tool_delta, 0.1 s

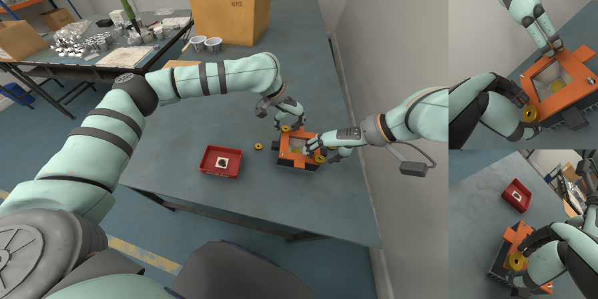R 224 372 208, 1 100 0, -88 1 47, 35, tips 12 16 104, 18 64 106, 3 64 105. L 157 371 321, -1 100 0, -100 -1 6, 34, tips 13 -16 104, 18 -63 105, 3 -62 105. Base. Camera 465, -9 82 56, 99 11 0

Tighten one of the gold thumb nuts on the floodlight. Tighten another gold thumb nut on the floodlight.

R500500501499500450503t500498500i500500500m500501500 L499499501501501450503t500501501i500499500m500498501 B500500500
